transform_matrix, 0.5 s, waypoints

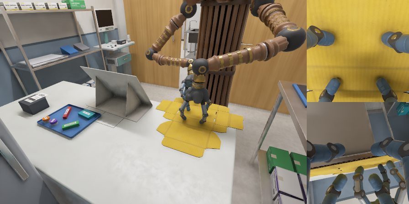R 534 -57 16, 75 21 -63, 39 63 67, 66, tips 0 -43 179, 43 -1 179, 0 42 179, -43 0 179. L 701 12 20, 0 0 -100, -73 69 0, 109, tips 0 65 178, 65 1 178, 0 -63 178, -64 1 178. Base. Camera 1442 142 549, -76 -40 -52, -45 89 -4
right matrix: -0.539 0.389 0.747 0.534 0.746 0.632 0.209 -0.057 -0.391 0.670 -0.631 0.016; gripper: 0.066; thumb: 0.000 -0.043 0.179; index: 0.043 -0.001 0.179; middle: 0.000 0.042 0.179; ring: -0.043 0.000 0.179
left matrix: -0.687 -0.727 0.001 0.701 -0.727 0.687 -0.002 0.012 0.000 -0.002 -1.000 0.020; gripper: 0.109; thumb: 0.000 0.065 0.178; index: 0.065 0.001 0.178; middle: 0.000 -0.063 0.178; ring: -0.064 0.001 0.178
base: 0.000 0.000 0.000

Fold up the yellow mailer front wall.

right matrix: -0.603 0.246 0.759 0.565 0.763 0.456 0.458 -0.066 -0.233 0.856 -0.462 0.083; index: 0.040 0.001 0.178; middle: 0.000 0.043 0.179
left matrix: -0.689 -0.725 -0.002 0.700 -0.725 0.689 -0.002 0.013 0.002 0.000 -1.000 0.005; gripper: 0.112; thumb: 0.000 0.065 0.179; index: 0.066 -0.001 0.180; middle: 0.001 -0.067 0.180; ring: -0.066 -0.001 0.180
